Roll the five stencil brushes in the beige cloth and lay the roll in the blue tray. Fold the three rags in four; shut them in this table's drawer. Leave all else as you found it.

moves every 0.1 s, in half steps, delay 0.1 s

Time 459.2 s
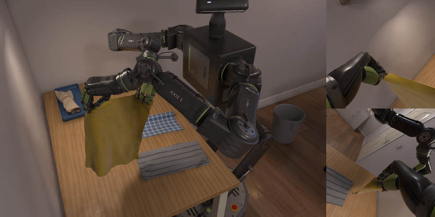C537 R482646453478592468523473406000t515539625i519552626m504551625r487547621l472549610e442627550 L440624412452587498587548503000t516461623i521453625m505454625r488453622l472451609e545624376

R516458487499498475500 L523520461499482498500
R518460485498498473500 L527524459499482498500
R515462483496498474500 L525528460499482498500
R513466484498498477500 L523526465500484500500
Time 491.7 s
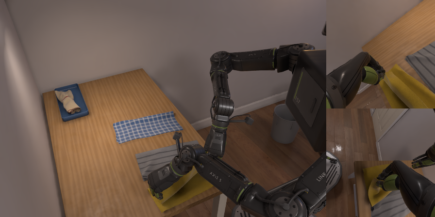C537 R547707430497598520474519405000t514539625i519552626m504552626r487547621l472549610e560646519 L489706397495598518596500527000t515460623i520452625m505457623r488453622l472451609e571656340

R509522486504498500500 L509526486504488500500
R508520486 L509526486502490499500
R508524488 L509528486500490500500i500507497m500497500r500496500l500496500
R508528488 L509530486500492500500
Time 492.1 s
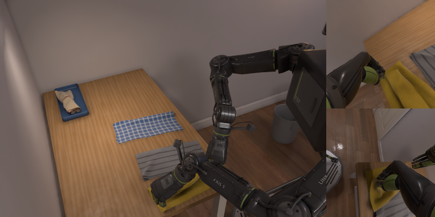C537 R548713427497597522475521406000t514539625i519552626m504552626r487547621l472549610e560649515 L491713394493598520594499535000t515460623i520451625m505457624r488453622l472450609e573658339

R506526489 L508528488500494500500
R505520492 L507520491
R505510496 L505510496i499509496
hold
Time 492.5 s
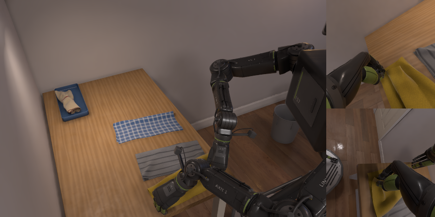C537 R549717425497597523475521406000t514539625i519552626m504552626r487547621l472549610e560652513 L492718392493598520593499537000t516458622i521450625m505454623r488449622l472447609e574660338

hold
L503498503
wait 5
R501498504 L501496502
hold
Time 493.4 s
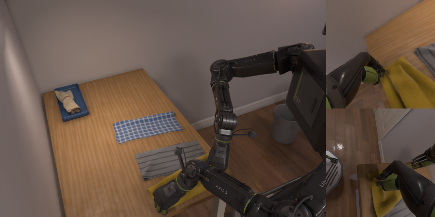C537 R549717425497597522475521405000t514539625i519553626m504552626r487547621l472549610e560652513 L492718392493598520593499537000t516458622i521450625m505454623r488449622l472447609e575661338

R501498502
L501498502
hold
L501496504i499508497
L501488504498508501500t501498499i500501499m499493501r500495500l500495501
L500480506496516500500t500511501i500489501m499484502r500489500l499489501
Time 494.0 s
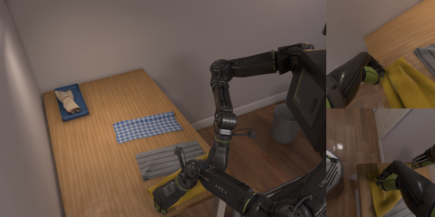C537 R549717425497597522475521405000t514539625i519553626m504552626r487547621l472549610e560652513 L492717392493598519594500535000t516458622i521449626m505453623r488448622l472446609e574660338

L500474506496524500500t499520502i501480500m499475502r500478501l500481500
L499470509496530500500t500519502i500483501r500483500
L499472509494534500500i500486499m500488500r500489500
L498474511494534500500l501495500
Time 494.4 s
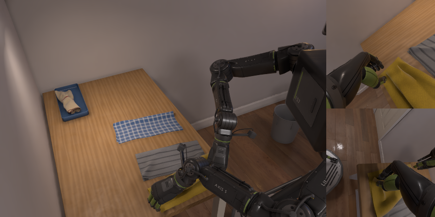C537 R549717425497597522475521405000t514539625i519553626m504552626r487547621l472549610e560652513 L491712394497599516599501515032t515477624i521431626m504429625r488428622l472428609e574656337

L500482511494534500500e492480497
L500488511494532500500i500499500e491480499
L500494511496532500500
L499494513496534500500
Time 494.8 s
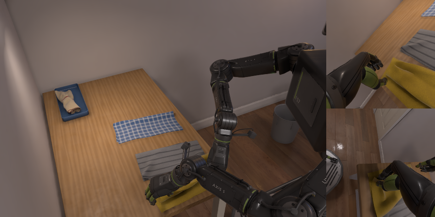C537 R549717425497597522475521405000t514539625i519553626m504552626r487547621l472549610e560652513 L491710395501599512600500491036t515479624i521428625m504428625r487428622l473425610e572653336

L500496515496534501500
L500496515496536501500
L500496515494538502500
L500496517494538502500
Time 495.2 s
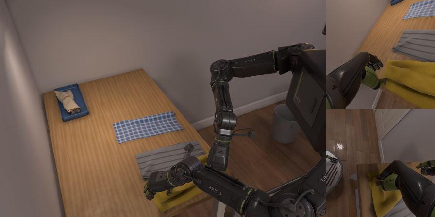C537 R549717425497597522475521405000t514539625i519553626m504552626r487547621l472549610e560652513 L490709398503600509595500468035t515479624i521428625m504428625r487428622l473425610e571652337

L500496517496536501500
L500496517496536501500
L500496517497536503500
L502496516497536503500
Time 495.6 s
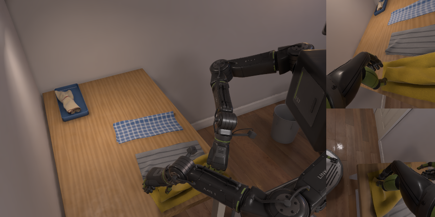C537 R549717425497597522475521405000t514539625i519553626m504552626r487547621l472549610e560652513 L490709401503600504581500441035t515479624i521428625m504428625r487428622l473425610e569651340

L501498514497534503500
L501498514497532503500
L501498514497530503500
L501496514497526503500e486496520
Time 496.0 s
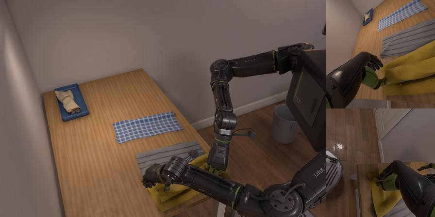C537 R549717425497597522475521405000t514539625i519553626m504552626r487547621l472549610e560652513 L489709404502600502567500425035t515479624i521428625m504428625r487428622l473425610e567652343

L500496511499522503500
L501496508499520503500
L503498507498516501500
L503498507499512503500
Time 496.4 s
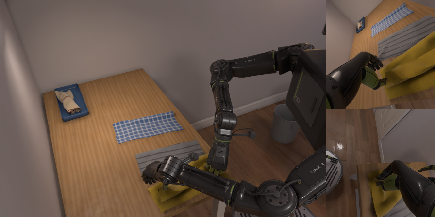C537 R549717425497597522475521405000t514539625i519553626m504552626r487547621l472549610e560652513 L489709405500600500554500416035t515479624i521428625m504428625r487428622l473425610e565651346

hold
L503498501500502500500
hold
hold
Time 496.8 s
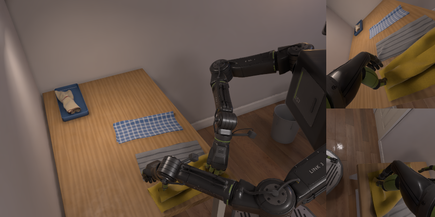C537 R549717425497597522475521405000t514539625i519553626m504552626r487547621l472549610e560652513 L489709406500600500550500413035t515479624i521428625m504428625r487428622l473425610e565652348

hold
L503502501
L503506501
L503510501
L503508501
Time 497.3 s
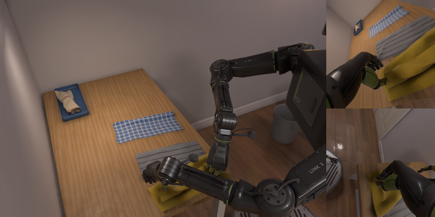C537 R549717425497597522475521405000t514539625i519553626m504552626r487547621l472549610e560652513 L489711406500600500550500413035t515479624i521428625m504428625r487428622l473425610e565652348

L505508502
L505508502500500500500
L504510500
L503510501
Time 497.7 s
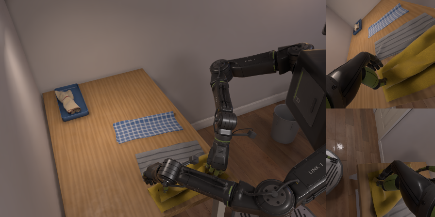C537 R549717425497597522475521405000t514539625i519553626m504552626r487547621l472549610e560652513 L489713406500600500550500414035t515479624i521428625m504428625r487428622l473425610e565653348

L503508503
L503508503
L503508501
L504510500
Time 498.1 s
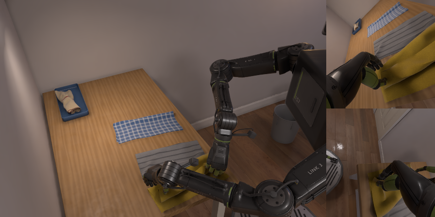C537 R549717425497597522475521405000t514539625i519553626m504552626r487547621l472549610e560652513 L490715406500600500550500413035t515479624i521428625m504428625r487428622l473425610e565655349

L504508500
L504508499
L504508499
L504510499
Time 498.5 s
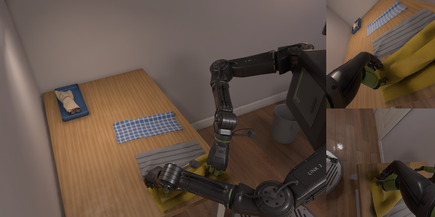C537 R549717425497597522475521405000t514539625i519553626m504552626r487547621l472549610e560652513 L490718406500600500550500414035t515479624i521428625m504428625r487428622l473425610e566656349

L504506500
hold
L503498501
hold
hold
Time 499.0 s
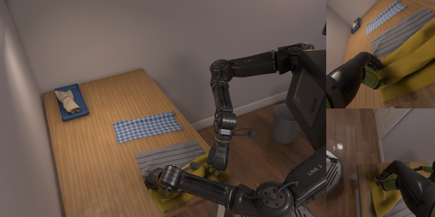C537 R549717425497597522475521405000t514539625i519553626m504552626r487547621l472549610e560652513 L490719405500600500550500413035t515479624i521428625m504428625r487428622l473425610e566657349

hold
L503498501
L503500501
L503502501
L501502502
L501502502
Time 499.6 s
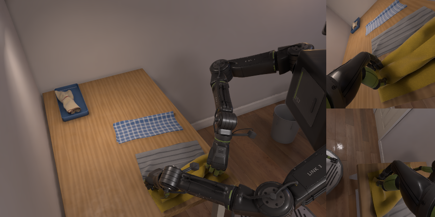C537 R549717425497597522475521405000t514539625i519553626m504552626r487547621l472549610e560652513 L490720406500600500550500413035t515479624i521428625m504428625r487428622l473425610e566657350

hold
L502500499
L502500499
hold
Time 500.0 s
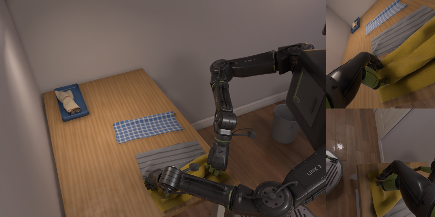C537 R549717425497597522475521405000t514539625i519553626m504552626r487547621l472549610e560652513 L490721406500600500550500413035t515479624i521428625m504428625r487428622l473425610e566657350

L503500501t499500500
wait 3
Lt500500501
Lt500496500i500504500m500505500r500506500l500504500
hold
Lt500495500i500504500r500506500
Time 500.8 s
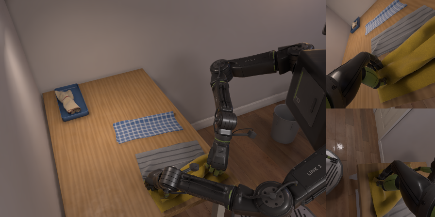C537 R549717425497597522475521405000t514539625i519553626m504552626r487547621l472549610e560652513 L490721405500600500550500414030t515476624i521431625m504432625r487432622l473428610e566657350

Lt500496500i500504500m500505500r500506500l500505500
L501498504t500496500i500504500m500505500r500506500
Lt500496500i500504500m500505500r500506500l500505500
L500498504t500495500i500504500m500505500r500506500l500506500
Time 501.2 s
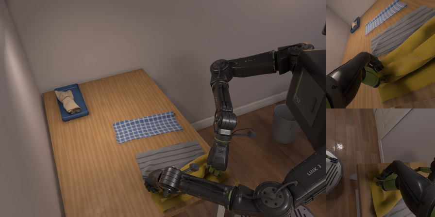C537 R549717425497597522475521405000t514539625i519553626m504552626r487547621l472549610e560652513 L490721406500600500550500413022t515473624i521435625m504436625r487438622l472432610e566657350

L500498504i500504500m500505500r500506500l500506500
Lt500495500i500504500m500505500r500506500l500506500
L501500504t500495500i500504500m500505500r500506499l500506500
L501500504t500494500i500504500m500505500r500506499l500506500
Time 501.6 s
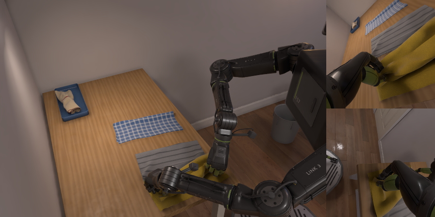C537 R549717425497597522475521405000t514539625i519553626m504552626r487547621l472549610e560652513 L490721406500600500550500414011t515468625i521440625m504443625r487446622l472440610e566658351

L501498504t500494500i500505500m500505500r500506500l500506499
L500500504t500494500i500505500m500505500r500505500l500506499
L500500506t500493500i500505500m500506500l500506500
Lt500492499i500506500m500506500l500505500
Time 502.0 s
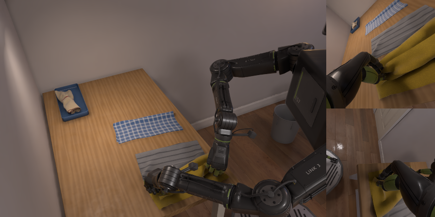C537 R549717425497597522475521405000t514539625i519553626m504552626r487547621l472549610e560652513 L489721407500600500550500413004t515464625i521444626m504447626r487452622l472447609e565658351

L501500504t500496499i500506500m500506499
L501500504i500507499
Lt500493498i500504498m501504498
L501500502t500487497i499505498m501505498
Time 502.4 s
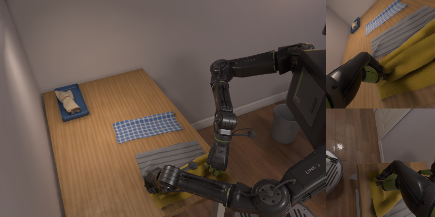C537 R549717425497597522475521405000t514539625i519553626m504552626r487547621l472549610e560652513 L489721407500600500550500413000t515464626i521448626m503451627r487453621l472451609e565657352

Lt501483495i499507497m501505497
L503498501
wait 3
L503500501
hold
hold
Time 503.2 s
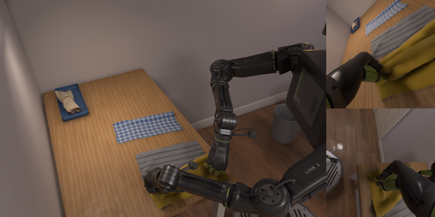C537 R549717425497597522475521405000t514539625i519553626m504552626r487547621l472549610e560652513 L489721408500600500550500413000t515461625i522447626m503450626r487453621l472451609e565657352

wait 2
Lt502480493i499511496m501507497
L503498501t502476491i499513495m501508496
L503496501t502476490
L503492501
L503484501
L502478499
L502474499
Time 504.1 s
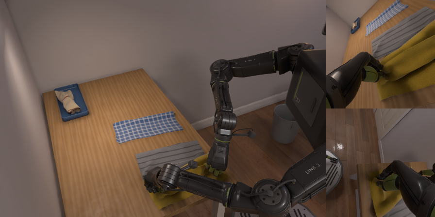C537 R549717425497597522475521405000t514539625i519553626m504552626r487547621l472549610e560652513 L489718407500600500550500414000t515460625i523447626m503450626r487453621l472451609e565656351

L504472500
L504470499
L502470499
L502472499
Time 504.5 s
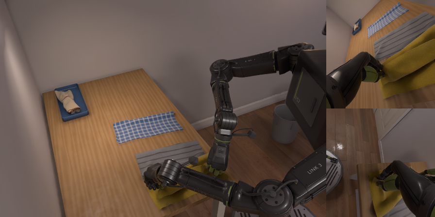C537 R549717425497597522475521405000t514539625i519553626m504552626r487547621l472549610e560652513 L489714407500600500550500414000t515460625i523447626m503450626r487453621l472451609e565655350

L504476499
L504484499
hold
hold
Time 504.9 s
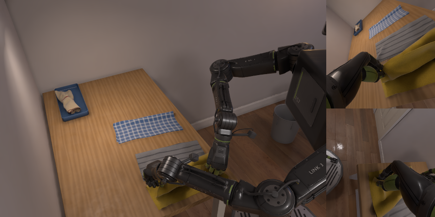C537 R549717425497597522475521405000t514539625i519553626m504552626r487547621l472549610e560652513 L489710407500600500550500414000t515460625i523447626m503450626r487453621l472451609e565653348

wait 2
R501492504498500501500 L500490504499500498500
R499484509 L498484507497500499500
R496478512496502500500 L498478511497500499500
R497476514494502500500 L498476511497500497500
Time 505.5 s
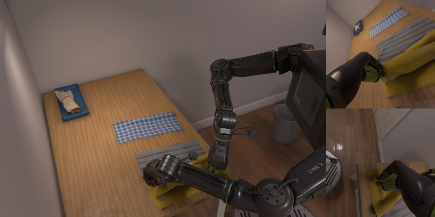C537 R549716426497598522475520405000t514539625i519553626m504552626r487547621l472549610e560651514 L489708407500600499550499414000t515460625i523447626m503450626r487453621l472451609e564652349

R496474517494500500500 L496474512497500497500
R494474517494500500500 L496472512495500498500
R494472517491500499500 L497472514
R494472517491500499500e506482528 L497474514497502499500
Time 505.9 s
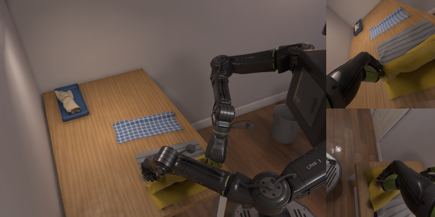C537 R547710429497599516474515405000t514539625i519553626m504552626r487547621l472549610e562649521 L488703410502600496550496414000t515460625i523447626m503450626r487453621l472451609e561648352

R495474519494500500500 L494476513
R494476517494502500500 L494478513
R493476520493502498500 L495480515
R492476523493500498500 L495480515
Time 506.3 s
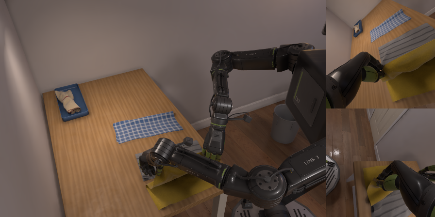C537 R545706432497599511474510404000t514539625i519553626m504552626r487547621l472549610e563646525 L486699412503600495549495413000t515460625i523447626m503450626r487453621l472451609e560646355

R492476523493500498500 L494480517
R491476525493500498500 L494480517503500501500
R491476525493500498500 L493482516503500503500
R490476523493500498500 L492484514503500503500
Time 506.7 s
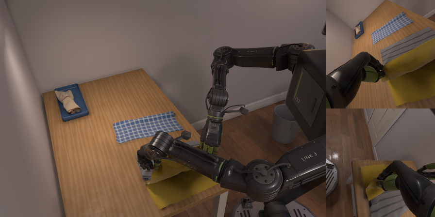C537 R543700438499600505474505404000t514539625i519553626m504552626r487547621l472549610e567644533 L484695416502600497550496413000t515460625i523447626m503450626r487453621l472451609e558644358

R491480521493500498500 L494484513
R494484517495500498500 L495488510503500501500
R497490510 L498492507505500502500
R498494505 L501494502
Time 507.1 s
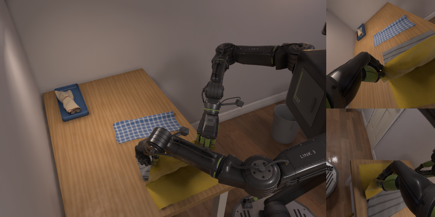C537 R541697441500600501474501404000t514539625i519553626m504552626r487547621l472549610e569643536 L483692418501600498550498413000t515460625i523447626m503450626r487453621l472451609e557644360

R501498497 L503498492503500503500
R505500492503500501500 L506502487504500505500
R508504488505500502500 L509506479506500504500e511506472
R509506486508500503500 L513508473506500504500
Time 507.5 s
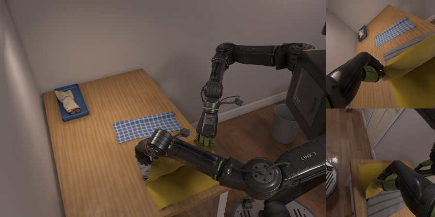C537 R541697441500600501474501403000t514539625i519553626m504552626r487547621l472549610e569642536 L483692418499600501550502413000t515460625i523447626m503450626r487453621l472451609e559645358

R510508481508500503500 L514510469506498504500
R511508479508500503500 L516512470505500502500
R512508480509500501500 L514512471507500502500
R512508482509500501500 L513512473508500503500
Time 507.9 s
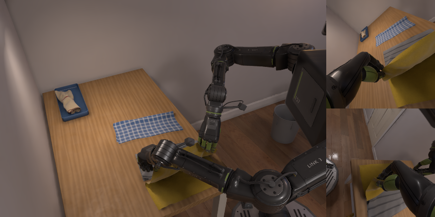C537 R543699437498600508474507404000t514539625i519553626m504552626r487547621l472549610e565643530 L485695411496600506550507413000t515460625i523447626m503450626r487453621l472451609e563648349

R511510483507500502500 L512514476506500504500
R509510486507500502500 L511512479503500503500
R509512486506500500500 L512512480503500503500
R510514487507500502500 L510514481505500502500
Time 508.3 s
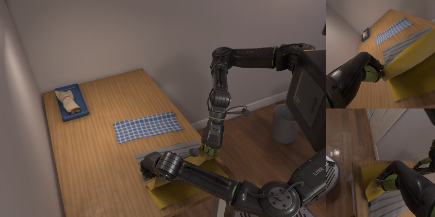C537 R544701434497599513474512404000t514539625i519553626m504552626r487547621l472549610e563643526 L487698407494599510549511414000t515460625i523447626m503450626r487453621l472451609e566651344

R510516487507500502500 L510516481505500502500
R509516486506500500500 L510518481505500502500
R509516486506500500500 L509518484505500502500
R510516487504500500500e491500476 L509518484503500503500
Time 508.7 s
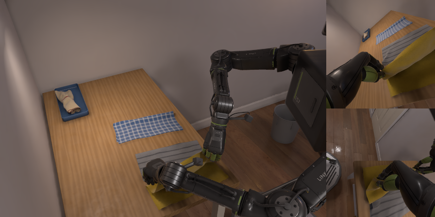C537 R546705431497598519474517405000t514539625i519553626m504552626r487547621l472549610e561645520 L489703402492599514549516414000t515460625i523447626m503450626r487453621l472451609e570655340

R509518490504500500500e493500481 L509518484503500503500
R508518488504500500500e495508481 L509520486503500503500
R508518488 L508520486503500503500
R509518490 L508520486505500502500
